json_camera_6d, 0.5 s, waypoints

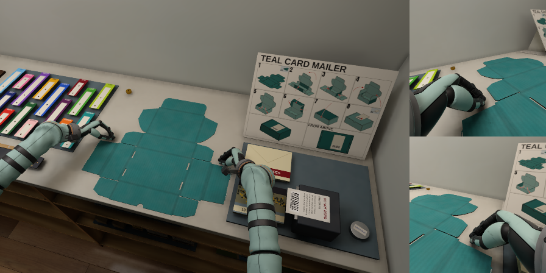R 57 83 900, -59 29 76, 26 -82 51, 0, tips 12 37 104, 18 42 105, 4 41 104. L -345 4 973, 66 54 53, -26 82 -51, 0, tips 12 -39 103, 18 -43 105, 4 -41 104. Base. Camera 1617, -2 -62 -79
{"right": {"position": [0.057, 0.083, 0.900], "rotation": [-0.767, -0.496, -0.407, 0.257, -0.818, 0.514], "gripper": 0.000, "thumb": [0.012, 0.037, 0.104], "index": [0.018, 0.042, 0.105], "middle": [0.004, 0.041, 0.104]}, "left": {"position": [-0.345, 0.004, 0.973], "rotation": [0.706, -0.203, -0.678, -0.256, 0.820, -0.512], "gripper": 0.000, "thumb": [0.012, -0.039, 0.103], "index": [0.018, -0.043, 0.105], "middle": [0.004, -0.041, 0.104]}, "base": [0.000, 0.000, 0.000]}

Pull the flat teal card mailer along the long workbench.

{"right": {"position": [0.045, 0.121, 0.874], "rotation": [-0.768, -0.503, -0.396, 0.261, -0.811, 0.524], "gripper": 0.000, "thumb": [0.013, 0.038, 0.103], "index": [0.018, 0.038, 0.104], "middle": [0.003, 0.041, 0.104]}, "left": {"position": [-0.357, 0.040, 0.947], "rotation": [0.712, -0.204, -0.672, -0.263, 0.809, -0.525], "gripper": 0.000, "thumb": [0.012, -0.040, 0.102], "index": [0.018, -0.042, 0.105], "middle": [0.004, -0.041, 0.104]}, "base": [0.000, 0.000, 0.000]}
